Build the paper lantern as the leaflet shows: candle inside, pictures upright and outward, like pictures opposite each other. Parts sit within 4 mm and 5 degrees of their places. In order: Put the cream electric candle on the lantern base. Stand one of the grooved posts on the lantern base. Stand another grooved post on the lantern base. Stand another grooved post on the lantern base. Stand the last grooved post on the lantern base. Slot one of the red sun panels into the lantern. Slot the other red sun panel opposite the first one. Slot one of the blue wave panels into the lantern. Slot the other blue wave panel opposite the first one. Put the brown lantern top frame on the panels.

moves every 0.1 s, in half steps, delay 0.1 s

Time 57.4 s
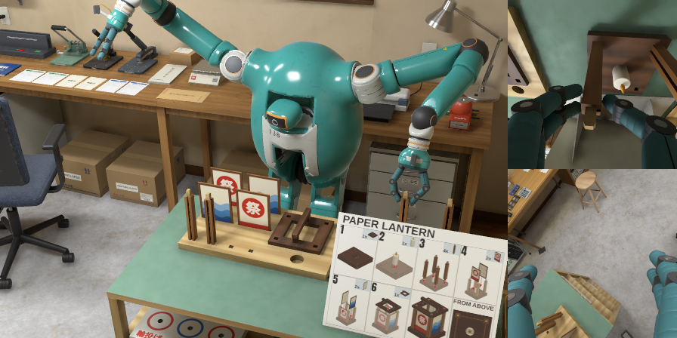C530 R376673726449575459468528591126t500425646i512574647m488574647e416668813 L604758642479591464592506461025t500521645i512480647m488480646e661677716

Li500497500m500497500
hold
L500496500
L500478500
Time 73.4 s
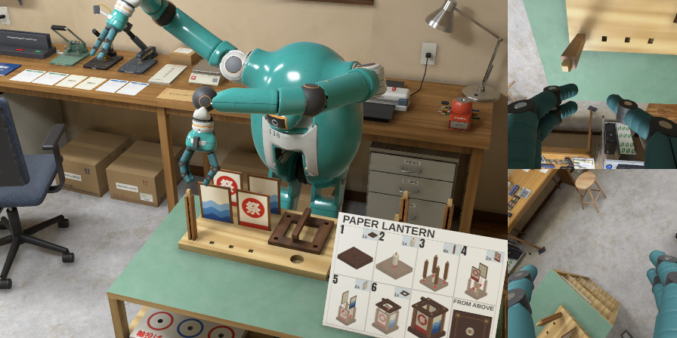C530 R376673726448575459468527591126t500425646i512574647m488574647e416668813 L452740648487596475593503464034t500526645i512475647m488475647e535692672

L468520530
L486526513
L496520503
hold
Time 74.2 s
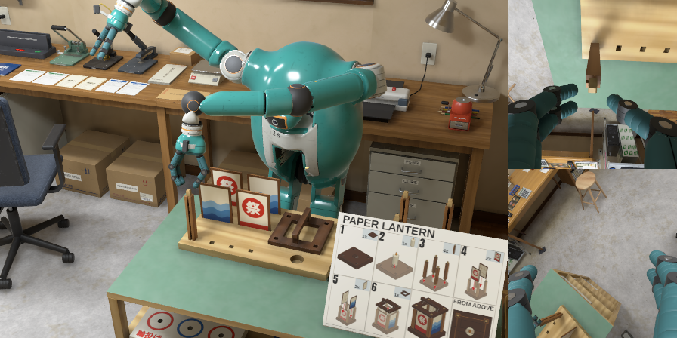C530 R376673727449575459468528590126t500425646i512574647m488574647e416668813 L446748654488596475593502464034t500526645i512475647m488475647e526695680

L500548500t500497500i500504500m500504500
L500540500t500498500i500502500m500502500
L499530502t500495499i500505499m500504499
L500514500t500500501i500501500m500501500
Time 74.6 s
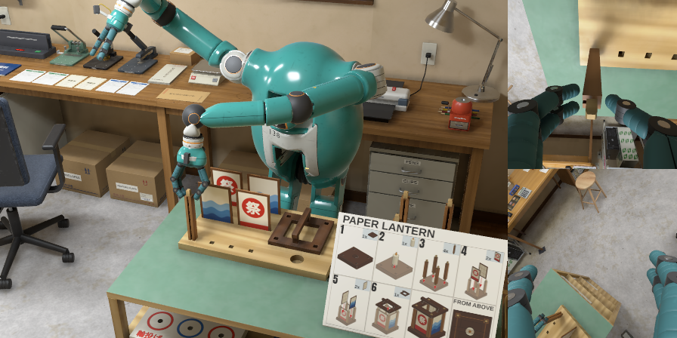C530 R376673726449575459468528590126t500425646i512574647m488574647e416668813 L445758654488596475593502464029t500524645i512478647m488477647e526701679

Lt500497499i500503499m500503499
L500500500t500499501i500500501m500501501
Lt500497500i500502500m500501500
Lm500502501
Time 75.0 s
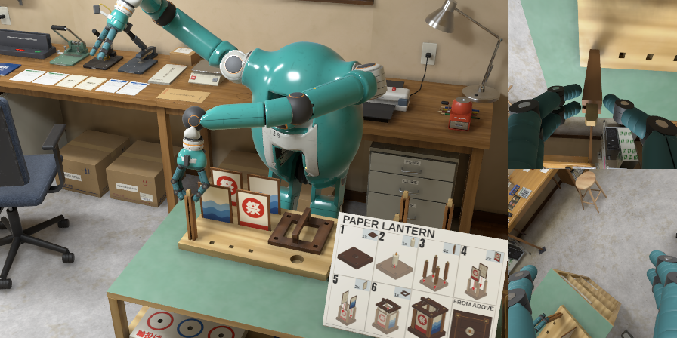C530 R376673726449575459468528590126t500425646i512574647m488574647e416668813 L445759654488596475593502464025t500521645i512479647m488479646e526702679

Lt500496500i500505500m500505500
Lt500496500i500505500
Lt500499500i500501500m500501500
Lt500496499i500502499m500503499
Lt500494497i500504498m500504498
L500494500
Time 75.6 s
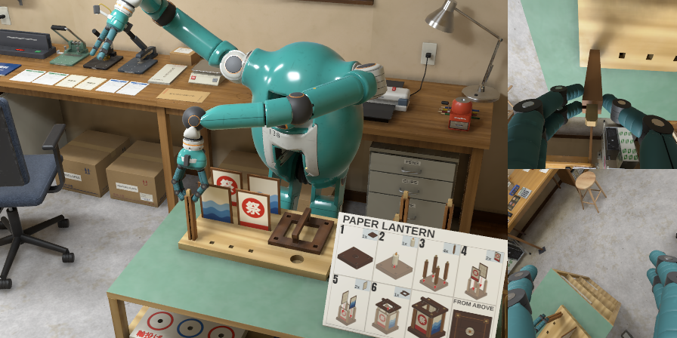C530 R376673726449575459468528590126t500425646i512574647m488574647e416668813 L445759654488596475593502464020t500519646i512482647m488482647e526702679

L500486500t500493498i500505499m500505499
L500478500m500505499
L500474500
L501470498t500494498
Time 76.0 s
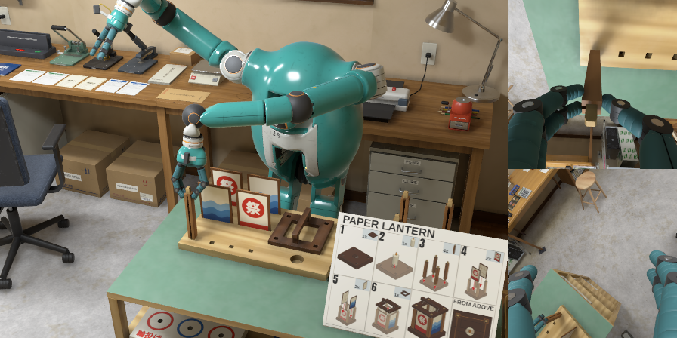C530 R376673726449575459468528590126t500425646i512574647m488574647e416668813 L445756654488596475593502464018t500518645i512482647m488482647e526700679

L501468498
L500470500
L500474500
L500484500
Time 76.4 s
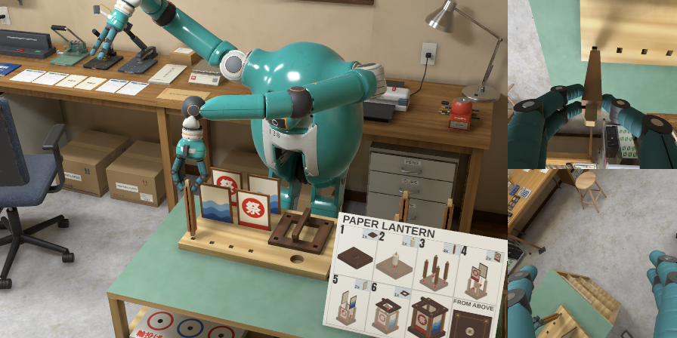C530 R376673726449575459468528590126t500425646i512574647m488574647e416668813 L445750654488596475593502464018t500517645i512482647m488482647e526697680

L500494500
hold
hold
L506472501500506500500t500488495i500511496m500510496
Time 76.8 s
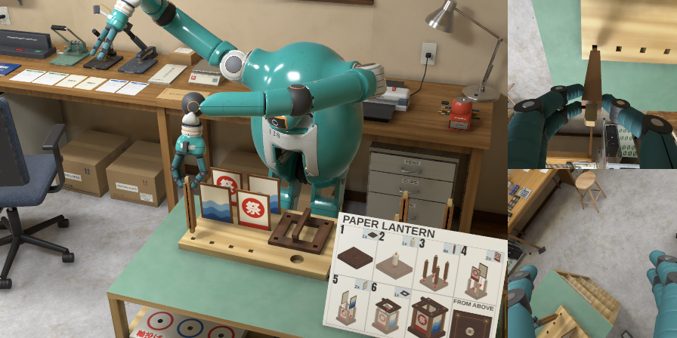C530 R376673726449575459468527591126t500425646i512574647m488574647e416668813 L445748654488596475593502464018t500517645i512482647m488482647e526696680

L517444502500512500500t500478490i500518493m500517493
L537426504500518500500t500473486i500522490m500522491
L558422507500522500500
L576428507502522501500i500522490
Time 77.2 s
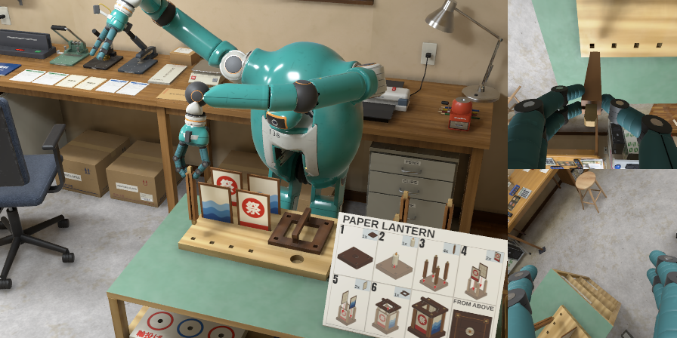C530 R376673727449575459468528590126t500425646i512574647m488574647e416668813 L449737655486596476590502457016t500516645i512483646m488483646e532690675

L587438507503522499500
L597448503501522498500
L599456502501522498500
L602464501501522498500
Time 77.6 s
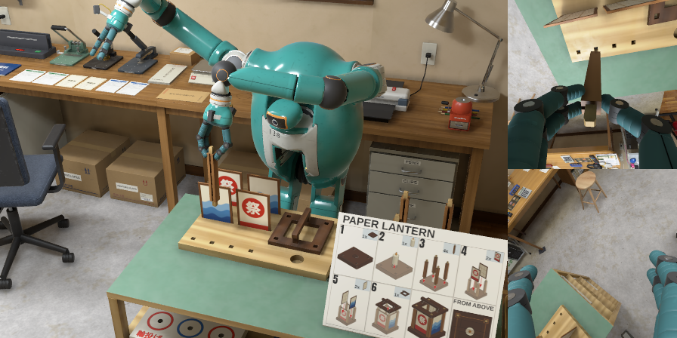C530 R376673726449575459467528590126t500425646i512574647m488574647e416668813 L467723656481596478581503442016t500516645i512483646m488484646e551682663

L604468498501524498500
L606474494503524499500
L609478493504522497500
L608482491501522498500
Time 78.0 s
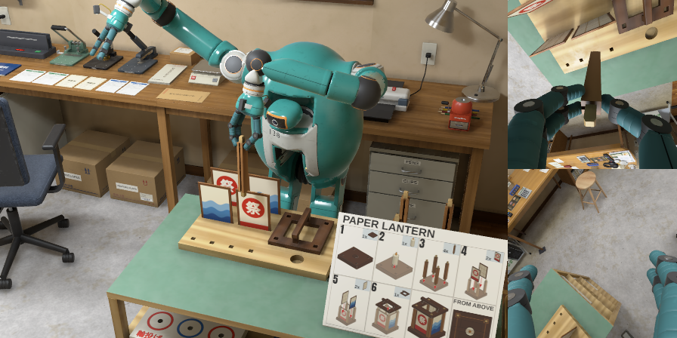C530 R376673726449575459467528590126t500425646i512574647m488574647e416668813 L490716656478596482570503429016t500516645i512483646m488484646e574681656

L607484488501524498500
L609488485501524498500
L610490483501522498500
L605494483501522498500
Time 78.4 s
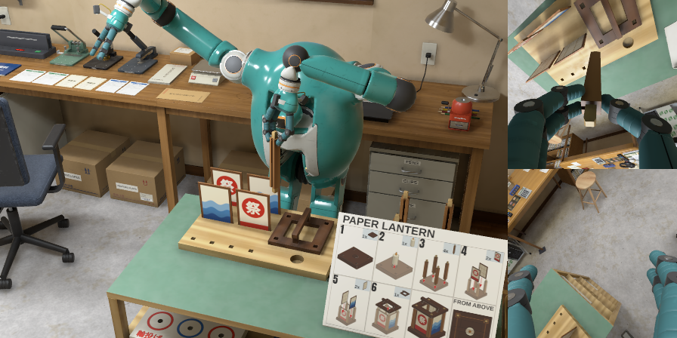C530 R376673726449575459467528590126t500425646i512574647m488574647e416668813 L513712654475596486557502418016t500516645i512483646m488484646e597682655

L605496480501524498500
L607500476503524499500
L605502475503522499500
L604504473501522498500
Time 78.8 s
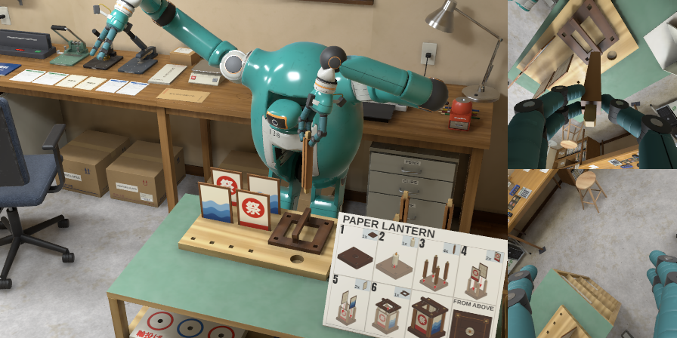C530 R376673726449575459467528590126t500425646i512574647m488574647e416668813 L537711649473596491542503409015t500516645i512483646m488484646e620685661

L603504470501522498500
L602508467500522500500
L601510466500524500500
L600512464499524497500
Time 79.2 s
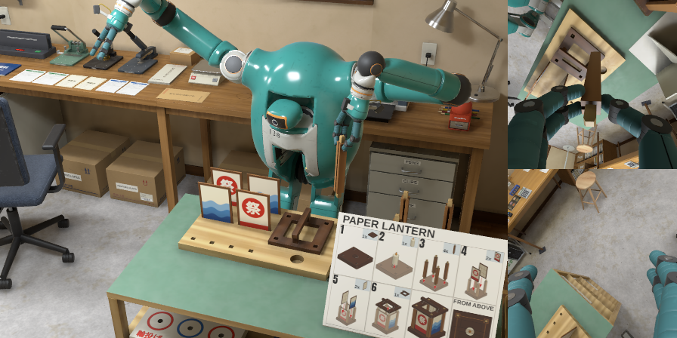C530 R376673726449575459467528590126t500425646i512574647m488574647e416668813 L560713643472596496526503403015t500516645i512483646m488484646e639686673

L598516458499522497500
L595520456500522500500
L596522454500524500500
L593524451500524500500
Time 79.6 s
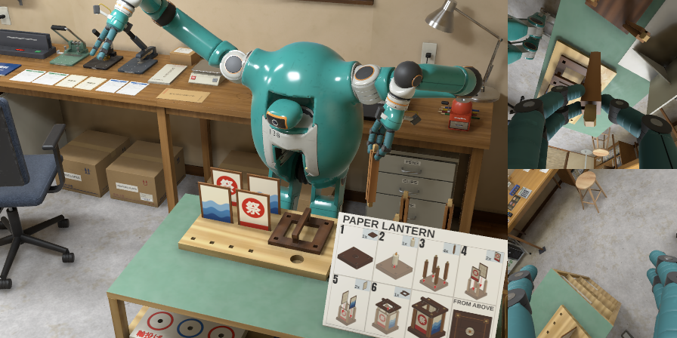C530 R376673726449575459467528590126t500425646i512574647m488574647e416668813 L581716635472596500509503400015t500516645i512483646m488484646e648685683

L591526447498522499500
L585532444498522499500
L580536441499524497500
L574542436499524497500
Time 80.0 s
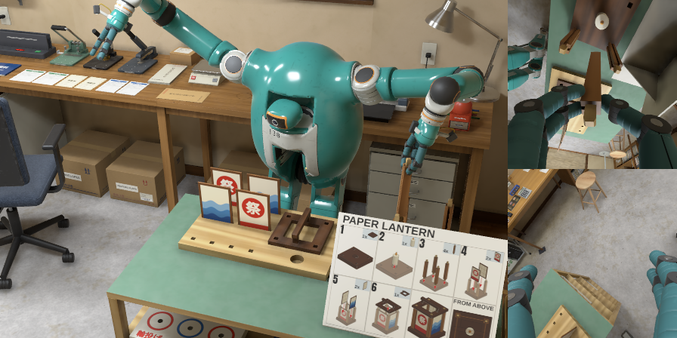C530 R376673726449575459468528590126t500425646i512574647m488574647e416668813 L601722624472596505492503400015t500516645i512483646m488484646e650687684

L569548433498522499500
L556556431498522499500e461530451
L546564432498524499500
L527568446499522497500
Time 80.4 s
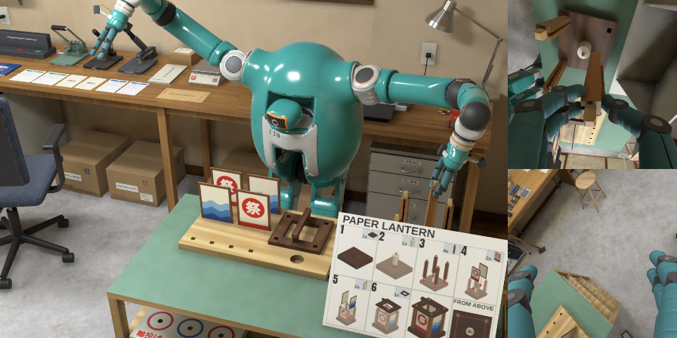C530 R376673726449575459468527590126t500425646i512574647m488574647e416668813 L617733610473596510475503403015t500516645i512483646m488484646e644694675

L513570464499516497500
L503556479498510499500
L500542491498506499500
L499524497
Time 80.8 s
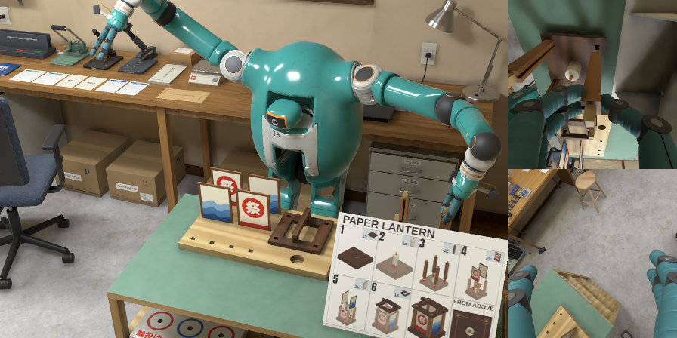C530 R376673726449575459468527591126t500425646i512574647m488574647e417668813 L621747601475596513463503407015t500516645i512483646m488484646e636700667

hold
hold
hold
L499502502499500497500
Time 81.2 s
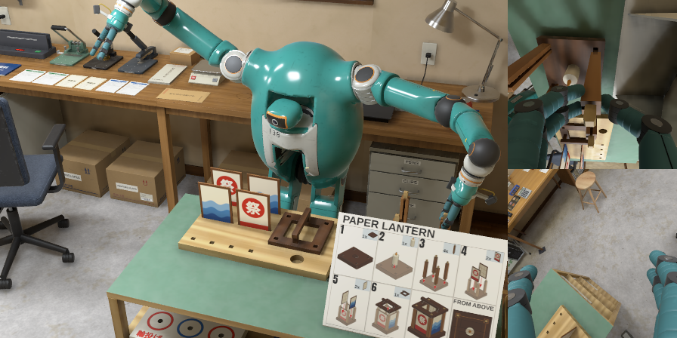C530 R376673726449575459468528590126t500425646i512574647m488574647e417668813 L621750601476596513461503408015t500516645i512483646m488484646e636702667

L501506503498500495500
L501506503
L500506500
hold
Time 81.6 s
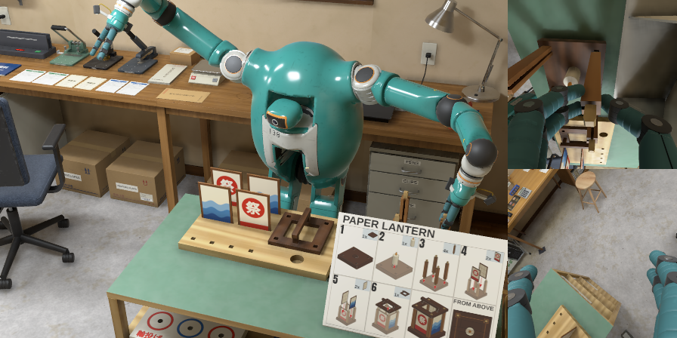C530 R376673726449575459468528590126t500425646i512574647m488574647e417668813 L621751601478597512462503408015t500516645i512483646m488484646e637702668

Lt500477489i500521491m500519492
Lt500483492i500517493m500515494
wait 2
L500498500500506500500t500482492
L500498500500510500500
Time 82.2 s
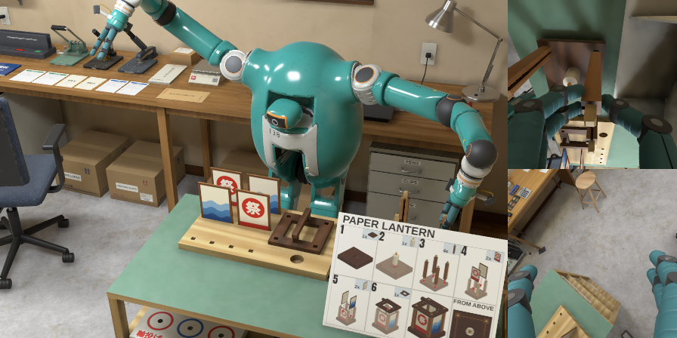C530 R376673726449575459468528590126t500425646i512574647m488574647e417668813 L621751601478597512462503408016t500516645i512483646m488484646e637702668

L500500500500508500500
L501502498
L501506498
L500510500
